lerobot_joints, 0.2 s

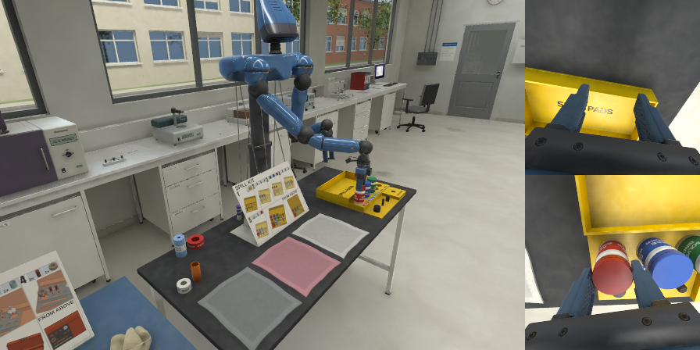R joints -18 43 47 0 -90 11, 642 -29 128, 0 0 -100, -12 99 0, 51. L joints -12 -17 134 -2 -110 11, 331 167 163, 13 0 -99, 1 100 0, 63. Torso joints 817. Base. Camera 1219 -1458 832, -62 68 -39, 75 66 -3
{"right_j1.pos": -18.3, "right_j2.pos": 43.0, "right_j3.pos": 46.6, "right_j4.pos": 0.2, "right_j5.pos": -89.6, "right_j6.pos": 11.2, "right_grip.pos": 54, "left_j1.pos": -12.2, "left_j2.pos": -17.4, "left_j3.pos": 134.4, "left_j4.pos": -1.6, "left_j5.pos": -109.6, "left_j6.pos": 11.1, "left_grip.pos": 67, "t1.pos": 817.2, "forward.pos": 0.0, "left.pos": 0.0, "turn_left.pos": 0.0}

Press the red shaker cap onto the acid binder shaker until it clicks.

{"right_j1.pos": -18.3, "right_j2.pos": 43.2, "right_j3.pos": 45.8, "right_j4.pos": 0.2, "right_j5.pos": -89.0, "right_j6.pos": 11.2, "right_grip.pos": 44, "left_j1.pos": -12.2, "left_j2.pos": -17.4, "left_j3.pos": 134.3, "left_j4.pos": -1.6, "left_j5.pos": -109.6, "left_j6.pos": 11.1, "left_grip.pos": 67, "t1.pos": 817.2, "forward.pos": 0.2, "left.pos": 0.0, "turn_left.pos": 0.0}
